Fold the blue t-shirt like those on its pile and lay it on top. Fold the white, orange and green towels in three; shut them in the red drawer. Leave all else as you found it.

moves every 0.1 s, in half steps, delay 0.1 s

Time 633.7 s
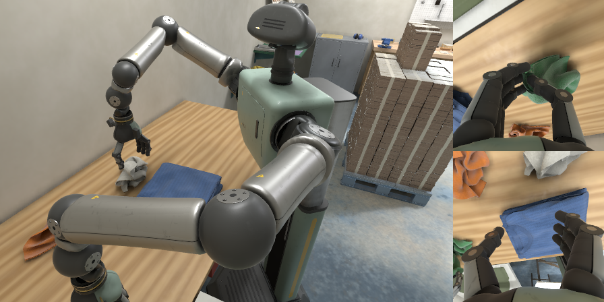C533 R420638444501600500551500586086t500447645i523552647m500551646r477551647e449542510 L439660323500600500422500438003t500507643i523494645m500486647r477491645e508567309

R498486496486522502500 L497430520492504507500m500509497e505458509
R498486499484522500500 L498430522493502509500i500501500e508450512
R497486498482524501500 L498432522493502509500e508454512
R498486496482524501500 L498432522493504509500t500491496e508460512
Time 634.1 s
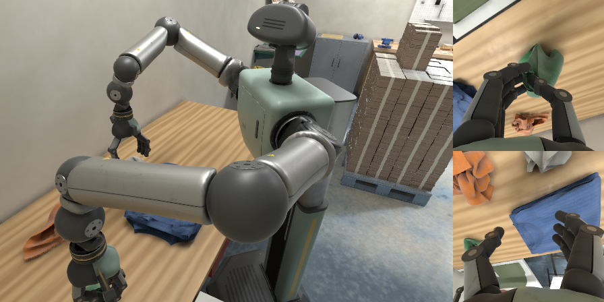C533 R419635443499599489565509575086t500447645i523552647m500551646r477551647e450543516 L437645327494600495420492440003t500507643i523495645m500486647r477492646e510557311

R497486495484522500500 L498432522493504509500m500510497e509452517
R498486493484522500500 L498434522493502509500r500504499e508452519
R498486493482522501500 L498432522493504509500e506460518
R498486496482524501500 L500432523491504508500i500501500e508456522
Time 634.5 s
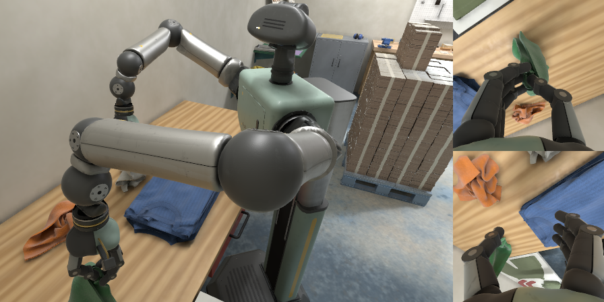C533 R418632441496597477577518561086t500447645i523552647m500551646r477551647e451546524 L436630331486598489420483443003t500507643i523495645m500486647r477492646e514547314

R498486496483524502500 L500432523491504508500i500501499r500504498e510452526
R497484495483522502500 L500432523493504509500e510458523
R497486490482522501500 L500432523493502509500r500504498e513458526
R497488490483522499500 L500434523493502509500e513452531
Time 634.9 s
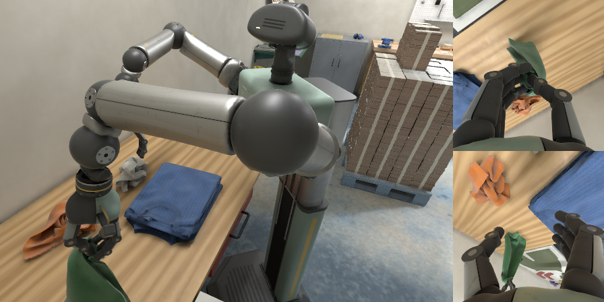C533 R417629439490593465586526543086t500447645i523552647m500551646r477551647e453550532 L436615336479596484420474447003t500507643i523496644m500486647r477492645e517537318

R498488493481522495500 L498432522493504509500e515456530
R496486492478522493500 L498432522493504509500e511466524
R496488492478520490500 L500434523493504509500e511472522
R497488490476518488500 L500434523491504511500e514468524
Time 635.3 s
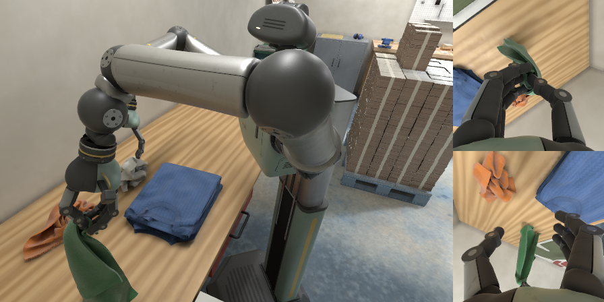C533 R415627437487588454593527524086t500447645i523552647m500551646r477551647e455554539 L435601341472594479420465451003t500507643i523496644m500486647r477493645e521527324

R497488490474518487500 L501434521491504511500e519460533
R497490490476520488500 L501434521494502511500e521460535
R499490489476520488500 L501432521494502511500e518468529
R498488486477520487500 L501434521491504511500e513476526
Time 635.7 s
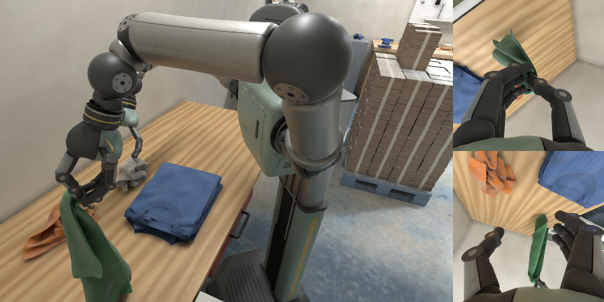C533 R414624435487579440598520505086t500447645i523552647m500551646r477551647e457560545 L434586346464590475423456455003t500506643i523496644m500486647r477493645e526519330

R496490486477520487500 L499434520491504511500e512478527
R496490486476520488500 L499434520491504511500e512478527
R498490486476518488500 L500434523493504512500e512478527
R500490487476518488500 L500434523494504511500
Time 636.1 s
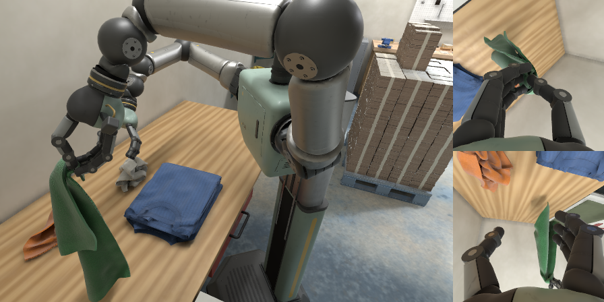C533 R413622431484568429599509487086t500447645i523552647m500551646r477551647e459566550 L433571350455584470425447460002t500506643i523496644m500486647r477493645e530514336

R499492489482516491500 L502448517494502508500
R501494493491508495500
R502498497 L503496500
hold
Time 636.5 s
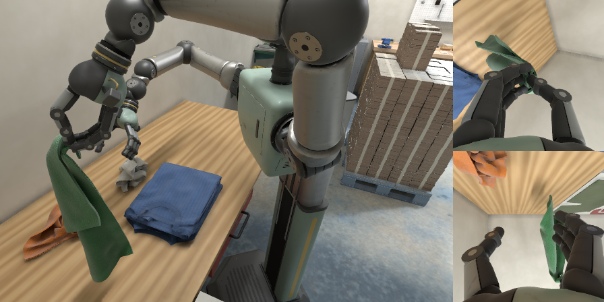C533 R412620430481561423597502478086t500447645i523552647m500551646r477551647e460570552 L433563354451581468427442463002t500506643i523496644m500486647r477493645e532510340

hold
hold
hold
R505498497 L506498499
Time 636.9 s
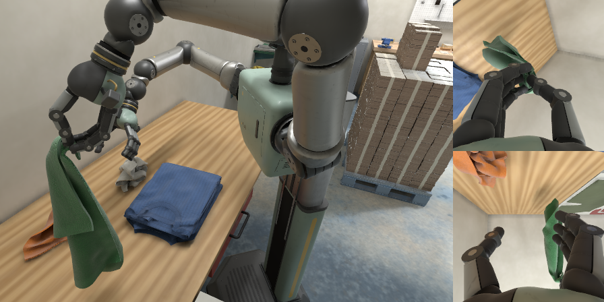C533 R412621429482562423598502478086t500447645i523552647m500551646r477551647e461570553 L433563353451581468427442463002t500506643i523496644m500486647r477493645e532510340

hold
hold
hold
hold
